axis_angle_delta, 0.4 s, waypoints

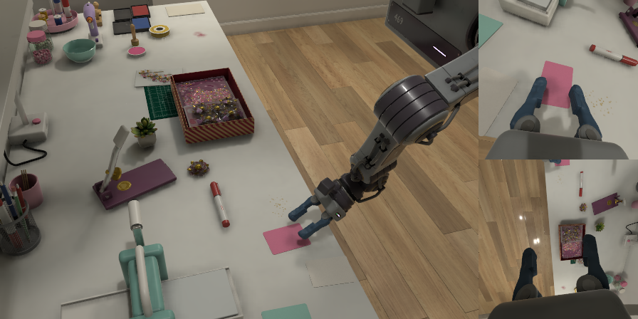R 333 -142 488, 11 19 -98, 96 22 15, 72. L 392 186 38, 82 6 -57, 7 -100 0, 36. Base. Camera 683 770 775, -19 -73 -66, -97 26 0

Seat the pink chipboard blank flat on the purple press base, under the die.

right position: 0.0 0.0 0.0
left position: 3.2 0.2 -1.4; rotation: 0.27 -0.27 -0.92 0.2
